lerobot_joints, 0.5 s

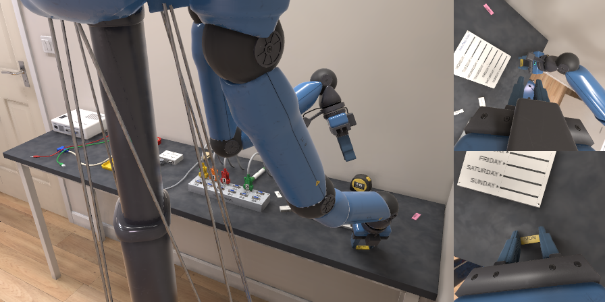R joints -28 22 47 24 -54 117, 494 91 817, 8 42 -91, 98 -18 0, 39. L joints 9 -1 123 30 -107 -10, 453 168 1076, 26 -44 -86, -29 -89 36, 24. Torso joints 830. Base. Camera -15 -760 1610, 11 88 -46, 99 -14 -2
{"right_j1.pos": -28.3, "right_j2.pos": 21.7, "right_j3.pos": 46.5, "right_j4.pos": 24.0, "right_j5.pos": -54.3, "right_j6.pos": 116.7, "right_grip.pos": 42, "left_j1.pos": 8.9, "left_j2.pos": -1.2, "left_j3.pos": 123.4, "left_j4.pos": 29.5, "left_j5.pos": -107.1, "left_j6.pos": -10.1, "left_grip.pos": 25, "t1.pos": 830.2, "forward.pos": 0.0, "left.pos": 0.0, "turn_left.pos": 0.0}

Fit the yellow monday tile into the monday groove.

{"right_j1.pos": -28.3, "right_j2.pos": 19.6, "right_j3.pos": 55.3, "right_j4.pos": 23.0, "right_j5.pos": -60.8, "right_j6.pos": 119.3, "right_grip.pos": 0, "left_j1.pos": 8.6, "left_j2.pos": -1.5, "left_j3.pos": 122.7, "left_j4.pos": 29.3, "left_j5.pos": -106.1, "left_j6.pos": -10.3, "left_grip.pos": 25, "t1.pos": 830.2, "forward.pos": -0.1, "left.pos": 0.1, "turn_left.pos": 0.0}
